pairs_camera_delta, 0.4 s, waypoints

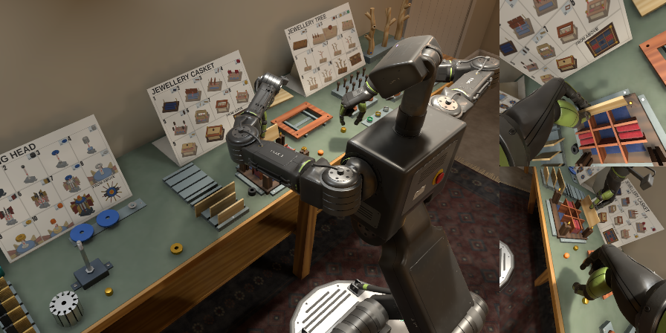R 364 -162 1670, -1 74 67, -100 1 -3, 18, tips 15 24 124, 16 70 126, 6 43 74, -10 40 66, -22 39 59. L 34 -116 1636, 21 86 47, 78 14 -61, 3, tips 14 -34 125, 23 -50 126, 6 -55 125, -10 -41 63, -22 -39 58. Base. Camera 1125, -1 -75 -67

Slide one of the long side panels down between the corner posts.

R: position x=+0 y=+0 z=+0 grip=-1 thumb thumb_x=+0 thumb_y=+1 thumb_z=+0 index index_x=+0 index_y=+0 index_z=+0 middle middle_x=+0 middle_y=+1 middle_z=+0 ring ring_x=+0 ring_y=+0 ring_z=+0 little little_x=+0 little_y=+0 little_z=+0 | L: position x=+3 y=+2 z=-2 rotation rx=+4.1 ry=-0.9 rz=+2.4 grip=-3 thumb thumb_x=+1 thumb_y=-5 thumb_z=-1 index index_x=+1 index_y=-2 index_z=+0 middle middle_x=+0 middle_y=+1 middle_z=-1 ring ring_x=+0 ring_y=+0 ring_z=+0 little little_x=+0 little_y=+0 little_z=+0 | base forward=+0 left=+0 turn_left=+0.0
